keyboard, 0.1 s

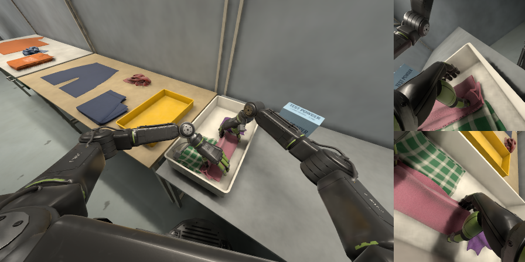R 178 564 446, 18 98 -11, -84 21 50, 83, tips 15 -5 124, 21 95 126, 4 91 126, -13 95 122, -28 94 107. L 81 557 263, 25 96 -14, -82 29 49, 76, tips 14 -4 126, 21 -97 125, 4 -93 126, -13 -91 123, -29 -91 109. Base. Head 10 49. Camera 1415, 0 75 66, 100 0 0

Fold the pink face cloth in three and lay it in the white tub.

R> z12 thumb 0 2 0 index 0 1 0 middle 0 2 0 ring 1 1 0 L> z20 thumb 0 2 -1 little 0 -1 -1
